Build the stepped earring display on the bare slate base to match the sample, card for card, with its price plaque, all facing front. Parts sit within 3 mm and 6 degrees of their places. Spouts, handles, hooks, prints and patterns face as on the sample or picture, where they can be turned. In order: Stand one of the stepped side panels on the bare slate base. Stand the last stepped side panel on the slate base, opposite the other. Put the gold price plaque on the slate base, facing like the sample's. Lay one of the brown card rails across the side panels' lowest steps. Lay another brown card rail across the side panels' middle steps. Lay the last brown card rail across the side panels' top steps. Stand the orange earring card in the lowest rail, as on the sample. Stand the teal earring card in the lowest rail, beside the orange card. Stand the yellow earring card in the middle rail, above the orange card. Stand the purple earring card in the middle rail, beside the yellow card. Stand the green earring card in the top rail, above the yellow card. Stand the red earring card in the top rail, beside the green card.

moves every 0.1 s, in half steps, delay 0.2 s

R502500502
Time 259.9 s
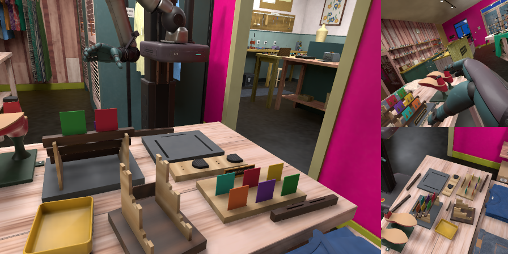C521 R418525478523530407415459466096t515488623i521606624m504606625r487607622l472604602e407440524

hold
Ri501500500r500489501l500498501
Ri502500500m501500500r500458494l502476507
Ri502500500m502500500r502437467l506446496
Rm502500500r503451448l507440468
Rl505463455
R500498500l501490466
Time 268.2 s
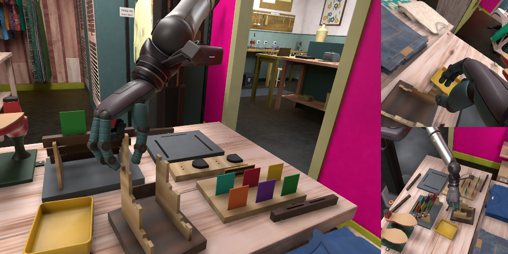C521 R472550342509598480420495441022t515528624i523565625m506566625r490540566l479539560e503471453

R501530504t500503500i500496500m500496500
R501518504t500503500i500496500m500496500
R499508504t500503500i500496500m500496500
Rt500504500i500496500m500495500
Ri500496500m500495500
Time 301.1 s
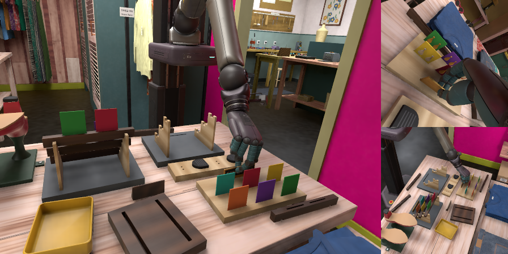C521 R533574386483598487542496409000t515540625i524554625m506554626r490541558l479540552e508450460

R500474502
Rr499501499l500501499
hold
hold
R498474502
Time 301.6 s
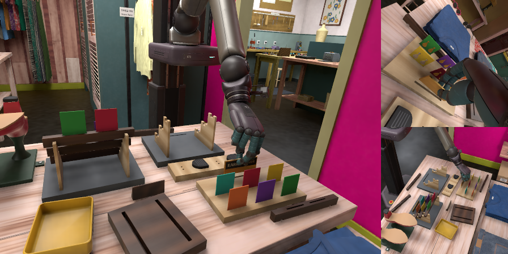C521 R533569386483598487542496409000t515540625i524554625m506553626r490542556l478542551e509446463

R498446502500502500500
R495408507500506500500
R492388511500514502500
R485392520500528502500
R480410529500542502500
R475430534500552502500e679526617
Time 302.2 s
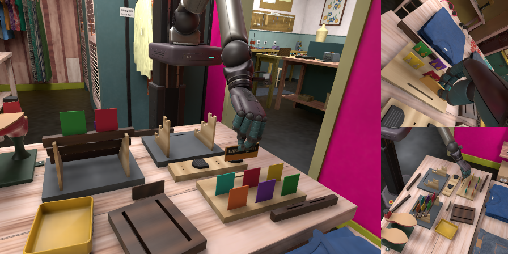C521 R532557387482598488539496408000t515540625i524555625m506553626r490542556l478542551e516437470

R469454539500564502500e683574616
R462476544498572502500t501518493i498493498m499489494r500501500e674618607
R458492547499578504500
R458500547499580504500
R459506549499580504500
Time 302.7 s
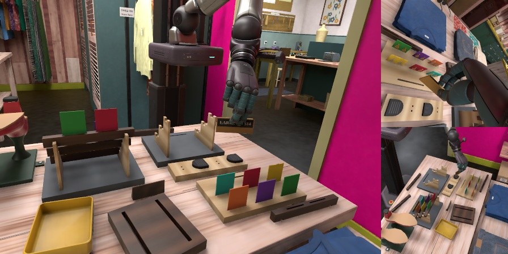C521 R527545394479598497502498400000t515540625i523555625m505553626r490542556l478542551e550442493

R455512549499580504500
R453514550501580504500
R453514550503580504500
R453514550502580502500e504578489
R453516550502580502500i499491496m501489494
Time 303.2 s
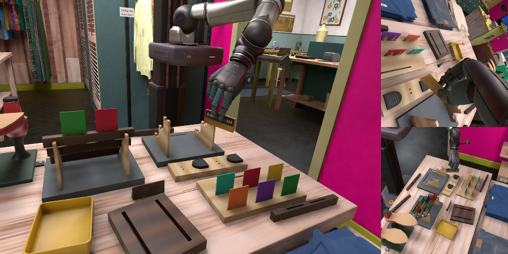C521 R518546405479597509448497415000t515540625i523555625m504552626r490543556l478542551e568470505

R451516552502580502500
R451516552502578502500
R451514552502578500500
R451514552502578500500e476520451
R453516552504580499500
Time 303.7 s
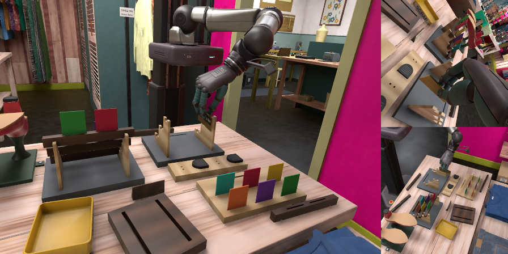C521 R509550416487597521409497458000t515540625i523555625m506553626r490543556l478542551e567482502

R453516552504580499500
R453514552502578498500
R453514552502578498500t500518493i498492497
R451514554502578498500
R451514554502578498500
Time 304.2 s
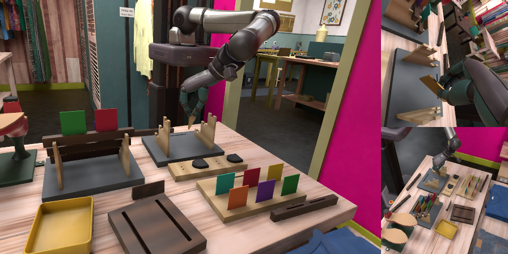C521 R500553427501597525401498514000t515540625i523555625m506553626r490543556l478542551e562485492

R453516553502578498500
R455520553502576498500
R459528549502570498500
R464538544502560498500
R471548535502546498500
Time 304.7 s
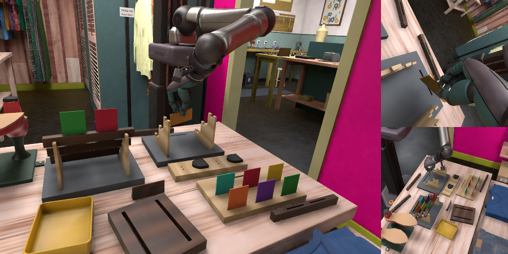C521 R491557437516596521425499566000t515540625i523555625m506552626r490543556l478542551e554484481

R480554525500532498500e477548479
R488550514500518500500
R495540507
R498522502
Rt499517493i499492497
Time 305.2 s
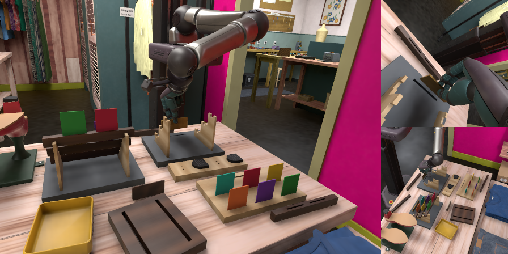C521 R486567444523596515450499587000t515540625i523555625m506552626r490543556l478542551e548489475

hold
hold
R500500500498498500500
R500500500498494500500
R500500500496492503500
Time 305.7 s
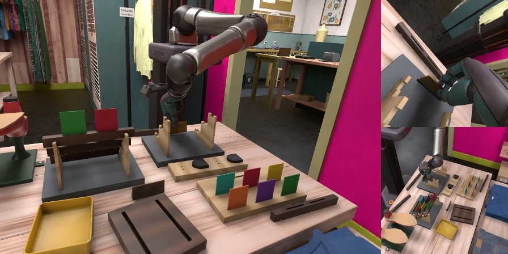C521 R486570444523596515451499587000t515539625i523555625m506552626r490543556l478542551e547492475

R500500500496492503500
R500500500498494502500
hold
hold
R498498500504500499500
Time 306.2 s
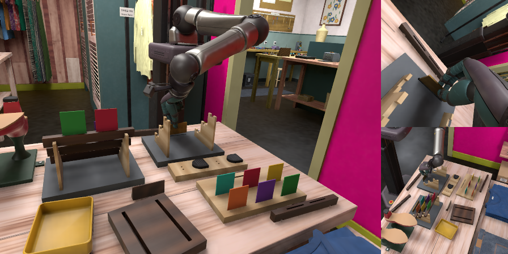C521 R486570444521597514447500585000t515539625i524555625m506552626r490543556l478542551e549492476

R498498500508500501500
R498498500512500500500
R498498498514500502500
hold
hold
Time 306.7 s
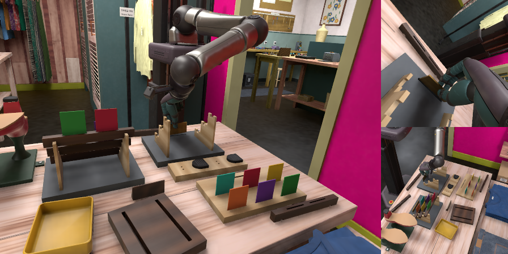C521 R486570444521596518446496584000t515539625i524555625m506552626r490543556l478542551e548493475

hold
hold
R498500502496500499500
R499500504488500498500
R501502506486500498500
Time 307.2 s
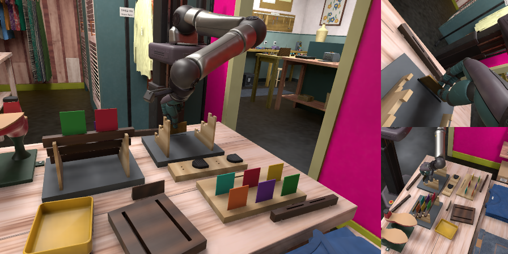C521 R486570444520595522446492584000t515539625i524555625m506552626r490543556l478542551e546493474

R501504506
R499506504494500501500
R496504501
R494504499t499517494m499488493
R496506499
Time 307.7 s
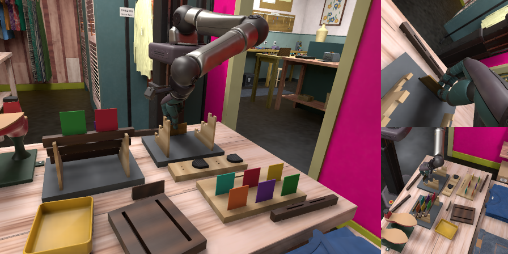C521 R486571444521597515446498584000t515539625i524555625m506552626r490543556l478542551e549492476

R498508500
R503510504499500504500e505516507
R503510504497500507500
R503512504
R503512504497500505500
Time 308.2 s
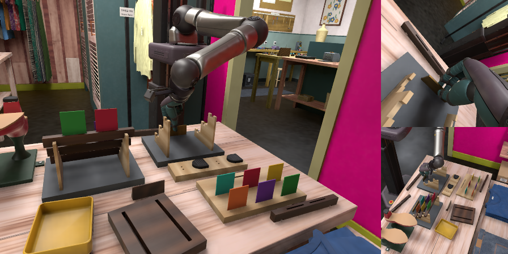C521 R486573444519597515446498584000t514539625i523554625m504552625r490543556l478542551e548493476

hold
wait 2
Rt499512496i499495498m501491495
Rt500504499i500499500m501497499
Rt500499500i500501500m500501500
Rt500497500i500503500m499503500
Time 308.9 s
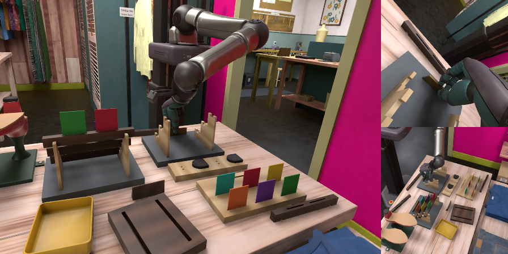C521 R486575444517598513446498584000t514539625i523554625m505552625r490543556l478542551e550495478

Rt500494500i500505500m499506500
Rt500492499i500509500m500509500r500500503l500499501
R498500500t500495499i500505500m501507500r500497506l501498505
Rt500498500i500502500m502503500r500499504l500499504
Rr500497504l500499503
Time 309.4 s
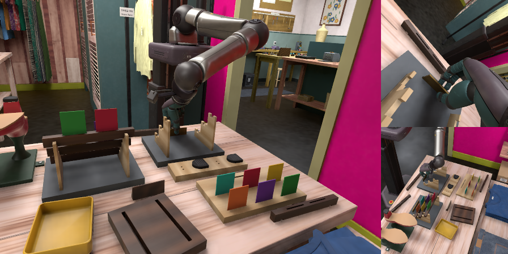C521 R486575444517598513446498584015t514532625i524562625m504560626r490543558l478541552e550495478

Rm501500500r500498503l501498503
R498496502t501501500r500499503
R498490502l501499502
R498480502r500501502
R498464500l500501501
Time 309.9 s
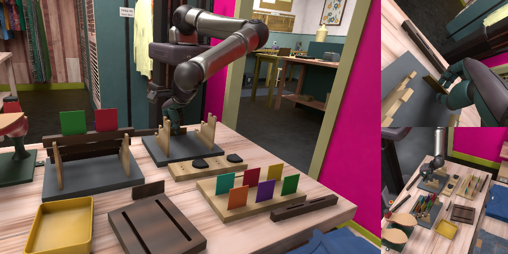C521 R486575444517598513446498584016t515531625i524562625m506562626r490539564l479538557e550495478

R498456500
R498464500l500501501
hold
hold
hold
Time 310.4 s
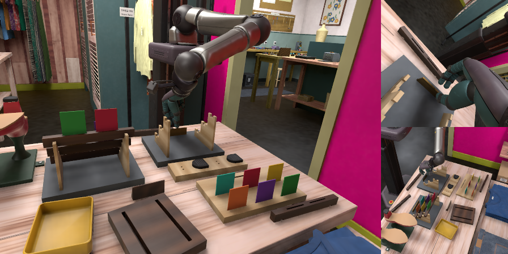C521 R486568444517598513446498584016t515531625i524562625m506562626r490540566l478539559e551491478

hold
R498500502
hold
R498498502t500496500i500504500m500505500
R498488502502492500500t500492500i500507500m500508500e505504505
R496476501506482499500e507500507
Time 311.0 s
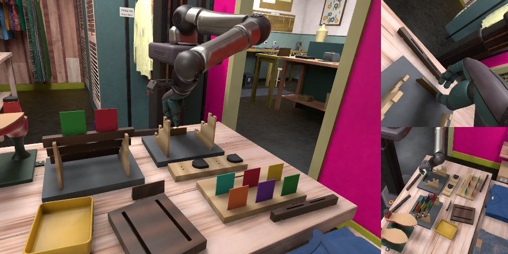C521 R486568444517598513446498584016t515531625i524562625m506562626r490540566l478539559e551491478

R494474501510464497500i500504500e512502512
R492478499514448496500e519504521
R490488501517436493500e525506529
R488494502517428491500e527506532
R488500502517424489500e527508534
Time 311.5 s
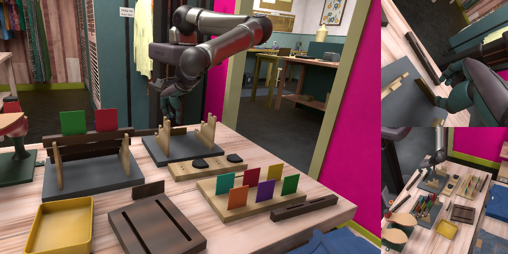C521 R485564444514596522429494570031t515524625i524570625m506570626r490540566l478539559e553491480

R488502502516424487500
R488504502514424486500
R488504504512424484500
R488504504510424484500e531484544
R489502506508424483500
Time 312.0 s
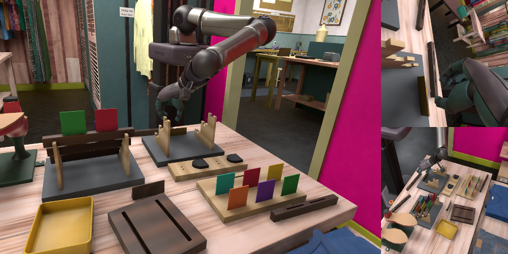C521 R483564445506592539403497522031t515524625i524570625m506570626r490540566l478539559e559491487

R489502506503424481500
R489502506501424482500
R489502506499422482500e514432526
R487502508495422482500e500416512
R487502508493422481500e483388496
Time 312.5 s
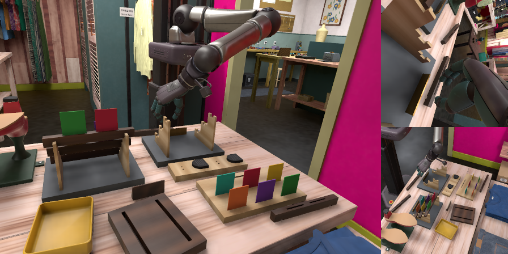C521 R480565446494590543406510467031t515523625i524570625m506570626r490540566l478539559e564484495

R487502508491426483500e451356471
R487500506492440487500e431358458
R489498506493456493500
R492498503493470495500
R491504509495476497500e376382442
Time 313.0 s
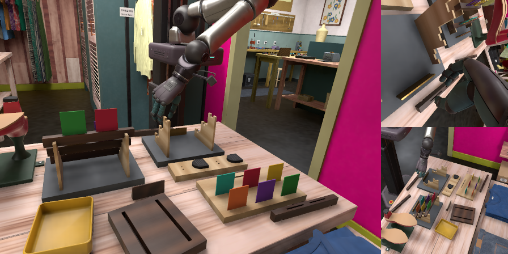C521 R478566447486593534436518425031t515523625i524570625m506570626r490540566l478539559e558460493

R493502507497478496500e322366432
R491498505497478496500e298376437
R492492501493474497500
R494494501489464496500
R496496501487454492500
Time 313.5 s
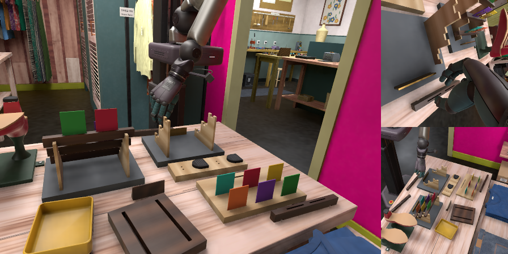C521 R476567448483594529451517415031t515523625i524570625m506570626r490540566l478539559e530434480

R494498501484444490500
R492500503482436489500
R489502508480428491500
R486504512481426493500
R480506517481428495500
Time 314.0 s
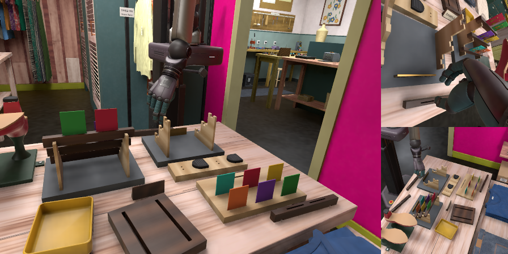C521 R474566448479597512486510401031t515523625i524570625m506570626r490540566l478539559e492425474

R469510523481434497500
R457518525485448496500
R450530528491468497500
R453538523e425544499
R468538517
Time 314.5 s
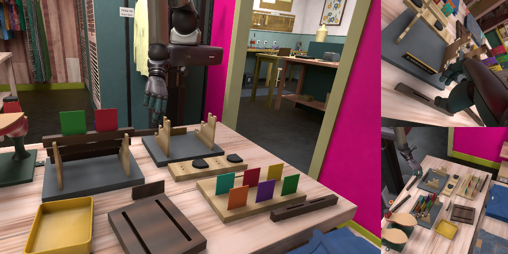C521 R468568450481598490532497405031t515523625i524570625m506570626r490540566l478539559e464429475

R485532510
R495518505
hold
hold
hold
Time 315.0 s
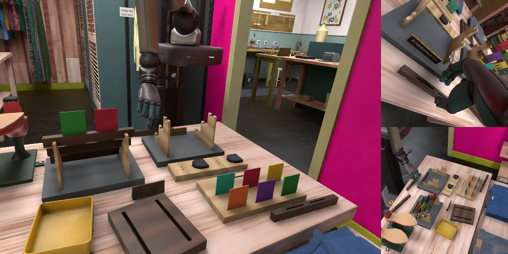C521 R463574452482598489536496407031t515523625i524570625m506570626r490540566l478539559e454437473

R500512502t500507500i500496500m500495500
R502524502
R502532502t500507500i500496500m500494500
R500532502t500505499i500496500m500494499
R500524502498498502500t500505500i500496500m500494500
R500516502t500504500i500496500m500495500
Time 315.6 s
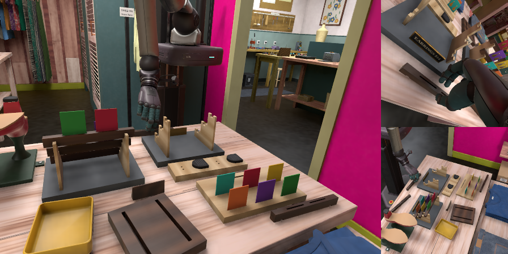C521 R463578452482598489536496407020t515530625i524566625m506565626r490540566l478539559e453441471

R500508502t500501500i500495500m501500500
R500504502500500500500t500499499i500495500m500501499
Ri500495500
Rt500506498i500499499m500497499
Rt501512497i499498498m500494498r500500498l501500498
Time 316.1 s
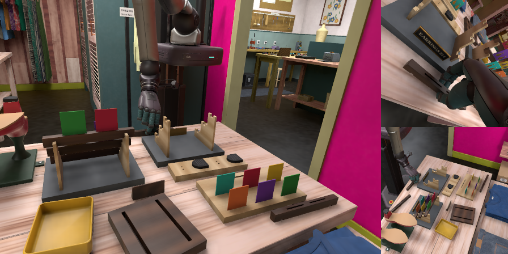C521 R463581452482598488537496407013t515533625i524560626m507561625r490540566l478539559e453445469

Rt502517496i499496498m500492498r500500497
Ri499494498r500500497l501500497
Rr500500497
Rt501513496i499493498m499492497r500500497l501500498
Rr500500497l500500498
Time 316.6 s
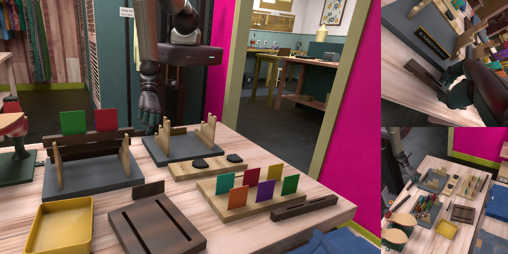C521 R463581452482598488537496407010t515535624i524560625m507560625r490540563l479539557e452445469

hold
Rr500501497l500501498
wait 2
R502486500r500501498l500501498
R502474500
R502464502
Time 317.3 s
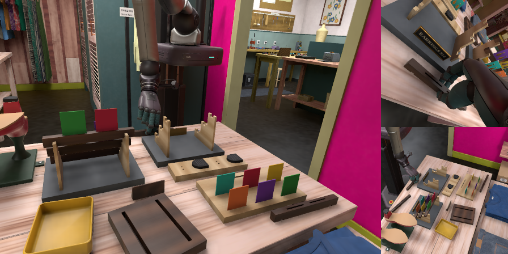C521 R463581452482598488537496407010t515535624i524560625m506560625r490541558l479540553e453445469

R501466504m500492496r499501499l500501499
R501476504
R500486502
hold
hold
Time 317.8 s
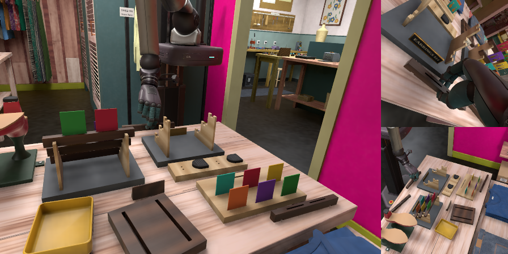C521 R464575452482598488537496407010t515535624i524560625m507559625r490542556l478542551e454439472

hold
R502478500
R509458495
R530442481500498500500
R556440467498496502500
R580450454498492502500
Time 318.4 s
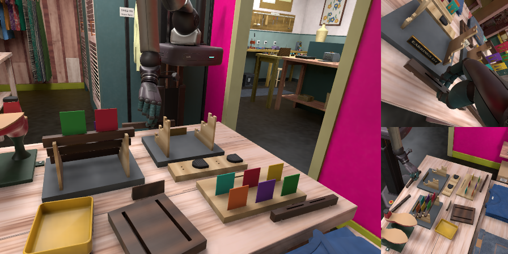C521 R464572452482598488537496407010t515535624i524560625m507559625r490542556l478542551e455435474

R595466445498492502500
R595484443498492502500
R589496448498492502500
R575508458498492502500e557512475
R558518467e540522472
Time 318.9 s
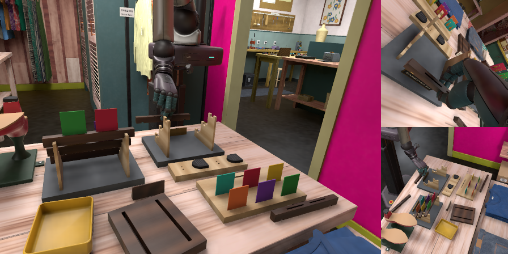C521 R479563442481597487541496409010t515535624i524560625m507559625r490542556l478542551e471426476

R536524481
R517526491498498500500
R504518497
hold
hold
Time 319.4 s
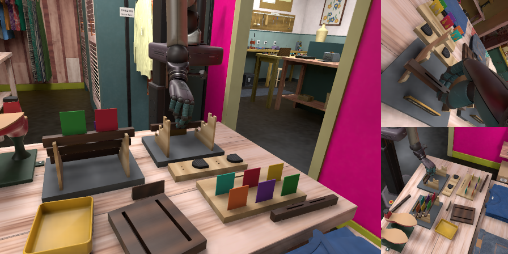C521 R491567435480597485544496410010t515535624i524560625m507559625r490542556l478542551e479430471

hold
hold
R501502504502500502500
R501504504
R501506504
R498506502
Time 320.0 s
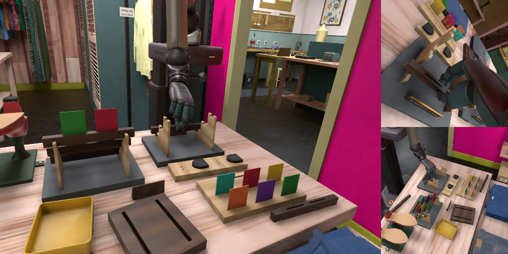C521 R491568435480597485545496411010t515535624i524560625m507559625r490542556l478542551e480431469

R498508502
R498510502
R498510502502500498500
R498510502
R498512500501500496500t502513496i499494498m499491496r500501500
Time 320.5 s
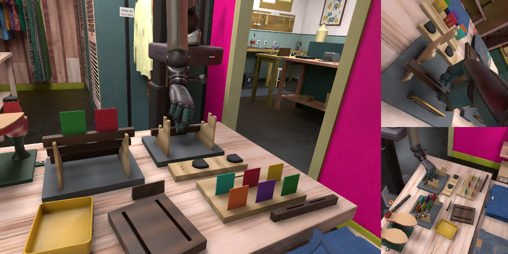C521 R491570436480597486545496411010t515535624i524560625m507559625r490542556l478542551e480433468

R500514502
R500510502
hold
hold
Rt501511497i499495499m499493497
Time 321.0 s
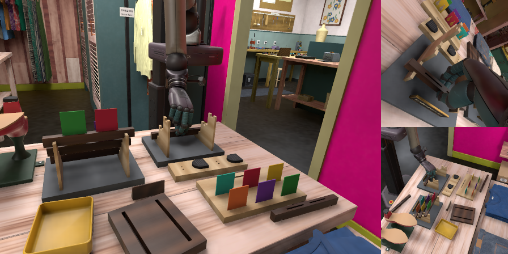C521 R491573435482597487545496411010t516535624i524560625m506559625r490543556l478542551e478435467

Rt500504499i500498500m500497499
Rt500499500i500501500m500501500
Rt500497500i500503500m500503500
Rt500495500i500505500m500505500
Rt500493500i500507500m500507500r500500503l500499501
Rt500495500i500504500m500504500r500500504l501498505
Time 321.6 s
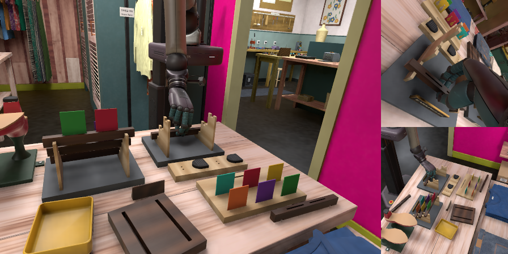C521 R491573435482597487545496411015t515532625i524562625m506562625r490543556l478542550e478435467

Rt500498500r501496505l500498504
Rr500498505l501499506
Rr500500503
Rr500501503l501500504
R498490502r500500502l500500502
